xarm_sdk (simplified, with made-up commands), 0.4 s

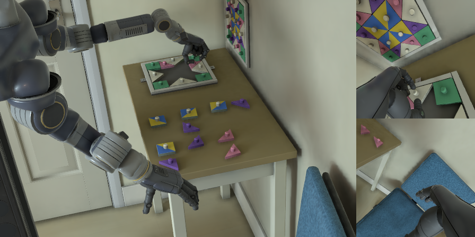R 342 -319 92, 0 0 -100, 100 0 0, 96, tips 15 -12 123, 21 106 124, 4 106 125, -13 107 122, -28 104 102. L 609 492 52, 4 1 -100, -95 -32 -5, 12, tips 18 -28 107, 18 -65 108, 6 -44 74, -10 -40 66, -22 -39 60. Base. Camera 227 -1346 1001, 13 83 -54, 97 -21 -9
right.set_servo_cartesian([342.1, -318.5, 92.1, -179.9, 0.1, 90.0])
right.set_gripper_position(850)
right.move_thumb(14.9, -12.0, 123.1)
right.move_index(21.1, 105.6, 124.2)
right.move_middle(4.0, 106.3, 125.3)
right.move_ring(-12.5, 106.7, 121.6)
right.move_little(-28.1, 104.4, 102.2)
left.set_servo_cartesian([608.8, 492.4, 52.2, -177.4, -0.1, -71.2])
left.set_gripper_position(105)
left.move_thumb(17.7, -27.7, 106.7)
left.move_index(17.9, -65.4, 108.2)
left.move_middle(6.2, -43.7, 73.8)
left.move_ring(-9.8, -40.5, 65.7)
left.move_little(-21.7, -39.2, 59.5)
base.move(0.0, 0.0, 0.0)

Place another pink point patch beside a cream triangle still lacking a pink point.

right.set_servo_cartesian([342.3, -318.5, 92.0, -179.9, 0.0, 90.0])
left.set_servo_cartesian([605.9, 396.1, 52.3, -177.4, 0.0, -67.6])
left.move_thumb(17.6, -27.5, 106.9)
left.move_index(17.9, -65.5, 108.1)
left.move_middle(6.1, -43.7, 73.9)
left.move_ring(-9.8, -40.4, 65.8)
left.move_little(-21.6, -39.2, 59.6)
